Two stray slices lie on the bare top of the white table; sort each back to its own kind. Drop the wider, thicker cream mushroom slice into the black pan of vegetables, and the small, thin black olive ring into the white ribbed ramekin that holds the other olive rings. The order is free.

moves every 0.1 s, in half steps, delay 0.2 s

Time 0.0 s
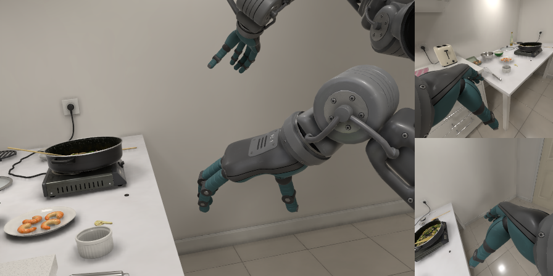C513 R511512527436569535553506585096t515488623i521606624m504606625r487607622e591455545 L512553393493587548597518482096t515512623i521394624m504394625r487393622e599572330

hold
Lm500502500
Li498500500m500519499r500511501
Li496500500m500544485r500542494
Li495500500m502554462r502563467
Lm502540457r503550448
Li498500500m502517470r502522457
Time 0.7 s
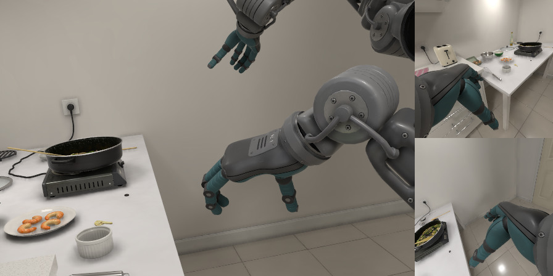C513 R511512527436569535553506585096t515488623i521606624m504606625r487607622e591455545 L512553393493587548597518482085t515512623i518395624m504429617r487424620e599572330

Lr501503477
Lm500501494
Lm500500495r500499496
B500498498
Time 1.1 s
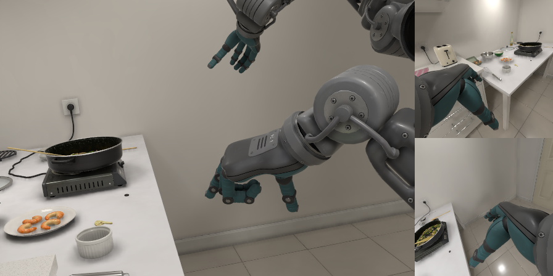C513 R511512527436569535553506585096t515488623i521606624m504606625r487607622e591455545 L512553393493587548597518482072t515512623i515395624m506457578r490460568e599572330

B500494493
B500487486
B500479478
B501472470
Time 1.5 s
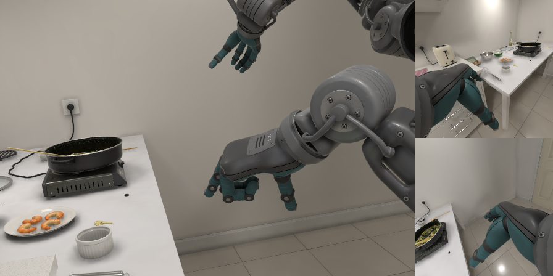C513 R512513529437569535554506584096t515488623i521606624m504606625r487607622e592455546 L511553395494587548597518481072t515512623i515394624m506457574r490460566e598572331

B502465463
B502459457
B504453451
B507447445
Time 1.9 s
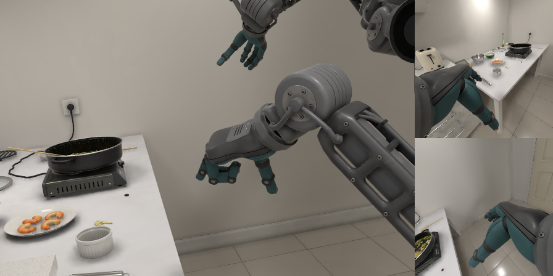C513 R519513550440569541561507579096t515488623i521606624m504606625r487607622e599455558 L506553417498587549594518472072t515512623i515394624m506457574r490459566e589572344

B509441440
B512436436
B516433432
B520430429
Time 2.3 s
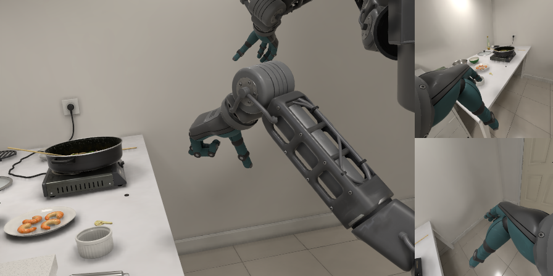C513 R537513591448569551574506567096t515488623i521606624m504606625r487607622e619456587 L501553463507587548588518456072t515512623i515394624m506457574r490459566e567572378

B525429427
B529429426
B533429425
B536431425
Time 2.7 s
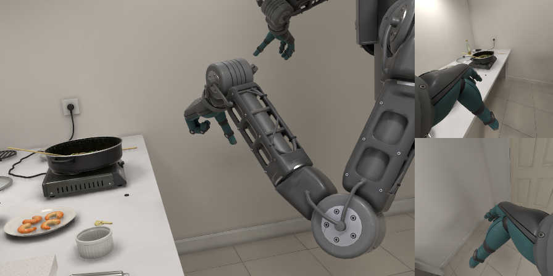C513 R556512629458569559585506553096t515488623i521606624m504606625r487607622e634456606 L498553509515587546579517441072t515512623i515394624m506457574r490459566e551572408

B539435426
B541439428
B542444431
B543449434
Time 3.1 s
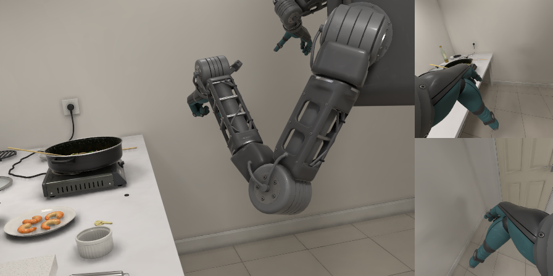C513 R581512668471569567594507534096t515488623i521606624m504606625r487607622e653456629 L499553562525587542565518426072t515512623i515394624m506457574r490459566e531572453

B542454438
B540460443
B537466448
B534472454
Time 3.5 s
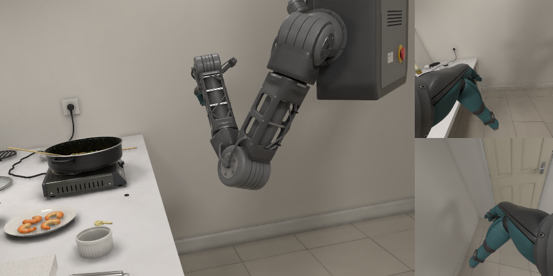C513 R606512698485569571599507514096t515488623i521606624m504606625r487607622e672456647 L505553611532587536549518414072t515512623i515394624m506457574r490459566e513572503

B529477460
B525482467
B519487474
B514491482
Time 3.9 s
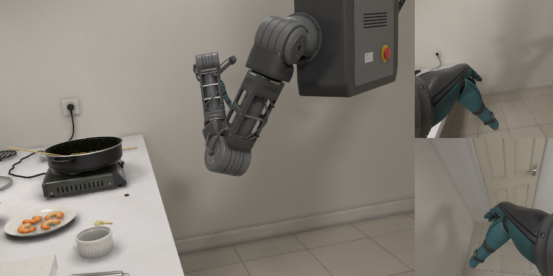C513 R620512710493569572600507504096t515488623i521606624m504606625r487607622e679456653 L510552634536587533539518410072t515512623i515394624m506457574r490459566e507572524

B508495489
hold
hold
hold
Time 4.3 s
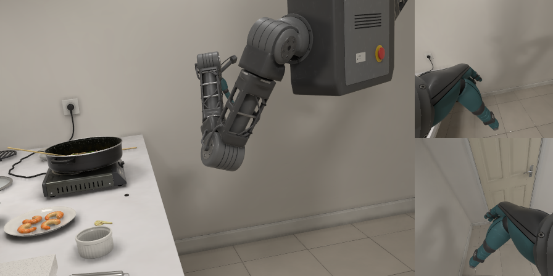C513 R626512715496569572600506499096t515488623i521606624m504606625r487607622e683456655 L512553644538587531535518408072t515512623i515394624m506457574r490459566e504572536

hold
hold
L480510491500502502500t500491502i500508502
L458520481499504504500t500488501i500511501
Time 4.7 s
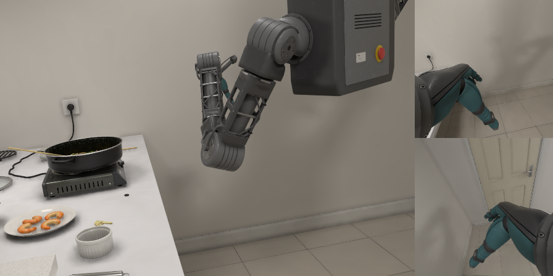C513 R625512714496569572600506499096t515488623i521606624m504606625r487607622e683455655 L512553643538587531535518408072t515512623i515394624m506457574r490459566e504572536

L432532471499504506500t500487501i500513501
L419538465499506508500t500490497i500511493
L410546461500508510500t500490492i500512487
L409544457498508513500t500488484i500512484
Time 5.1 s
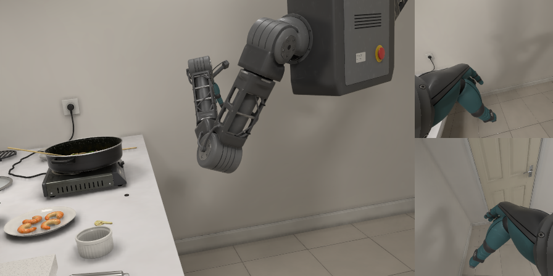C513 R626512714496569572600506499096t515488623i521606624m504606625r487607622e683455655 L500558638535589530531519407049t515497624i515411624m506457574r490459566e501571528

L411546454498508513500t501491485i501510489
L413544454498508511500t501490490i501510495
L413546452498510511500t501489496i501509499
L414544450498510513500t501492499i501505500e489486459
